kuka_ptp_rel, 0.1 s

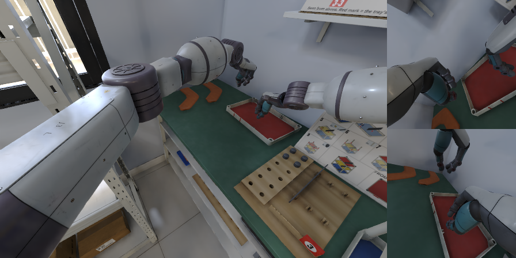R joints -45 122 52 101 46 -37 85, 839 -352 132, 20 13 -97, 97 -19 17, 10, tips 22 43 153, 30 73 154, 6 74 155. L joints 114 -5 -87 40 84 -39 -21, 992 -279 231, 37 -3 -93, -45 87 -21, 10, tips 21 -42 153, 34 -73 155, 9 -73 155. Torso joints 450. Base. Head -1 42. Camera 215 -1 593, 74 -1 -67, -2 -100 0

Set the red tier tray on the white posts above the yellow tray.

R: PTP_REL {A1 -2.73, A2 1.26, A3 1.52, A4 -3.00, A5 -0.37, A6 1.08, A7 0.18}
L: PTP_REL {A1 -0.25, A2 -0.06, A3 -0.03, A4 -0.14, A5 0.04, A6 0.10, A7 -0.12}
L: GRIP(9.8)
SET_torso({t1 1.6})
